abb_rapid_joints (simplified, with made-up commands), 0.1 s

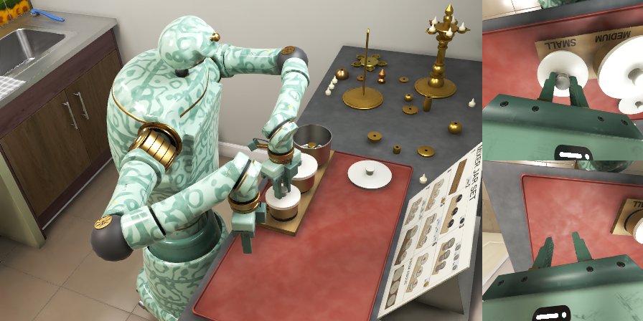R joints 148 83 -118 124 149 -126 78, 381 -384 177, 0 0 -100, -13 99 0, 37. L joints 115 -11 -97 82 134 -98 91, 411 -136 112, 0 -1 -100, 51 86 -1, 26. Torso joints 231. Base. Camera 638 -1120 1061, -25 73 -63, 96 25 -9
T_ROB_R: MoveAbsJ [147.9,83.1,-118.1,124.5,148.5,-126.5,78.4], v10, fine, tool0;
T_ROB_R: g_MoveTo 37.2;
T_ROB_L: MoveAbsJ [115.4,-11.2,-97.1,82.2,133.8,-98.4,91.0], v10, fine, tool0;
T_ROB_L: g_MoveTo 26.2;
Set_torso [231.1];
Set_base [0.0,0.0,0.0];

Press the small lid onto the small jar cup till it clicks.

T_ROB_R: MoveAbsJ [147.9,83.0,-118.1,124.2,148.7,-126.5,78.4], v20, fine, tool0;
T_ROB_L: MoveAbsJ [114.3,-11.3,-97.8,82.4,132.8,-97.7,90.8], v50, fine, tool0;
T_ROB_L: g_MoveTo 0.0;
Set_torso [230.1];
